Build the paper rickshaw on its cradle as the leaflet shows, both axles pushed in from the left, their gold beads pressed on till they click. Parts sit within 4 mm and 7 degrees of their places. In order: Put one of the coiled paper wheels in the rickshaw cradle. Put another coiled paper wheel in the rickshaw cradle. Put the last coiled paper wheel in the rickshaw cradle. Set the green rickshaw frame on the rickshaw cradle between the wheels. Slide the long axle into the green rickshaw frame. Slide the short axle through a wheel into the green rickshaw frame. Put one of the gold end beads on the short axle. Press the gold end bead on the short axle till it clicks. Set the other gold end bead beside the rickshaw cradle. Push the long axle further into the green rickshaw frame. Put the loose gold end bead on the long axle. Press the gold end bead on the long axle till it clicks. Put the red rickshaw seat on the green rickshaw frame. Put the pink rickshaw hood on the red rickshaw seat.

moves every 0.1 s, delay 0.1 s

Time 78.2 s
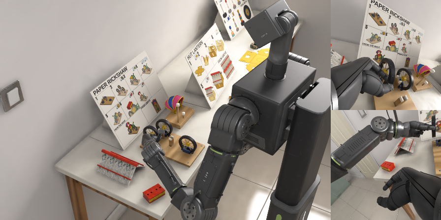C537 R542782509477543413406515532010t513524604i513555605m505537562r492534555l482533550e634764585 L496776566550544575586487451000t513469604i513451605m506462554r492464548l481466544e535761459

L503505506t501490497i502511496m500500499r500500499
L501501501500499500500t501492497i502510496l501499499
Lt500495499i501506498
Lm500500501r500500501l501500500
L501500500l500501501
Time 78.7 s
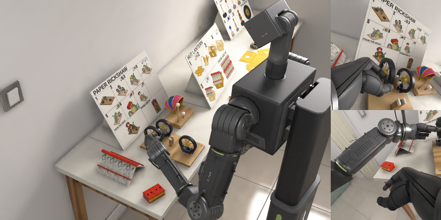C537 R542782508477543413406515532010t513524604i513555605m505537562r492534555l482533550e634764585 L497778569547542577588485455000t513469604i514451605m506462553r492464547l482465543e537762461

L501503499t500494498
L501506499499502501500
hold
hold
L501500499500500500500
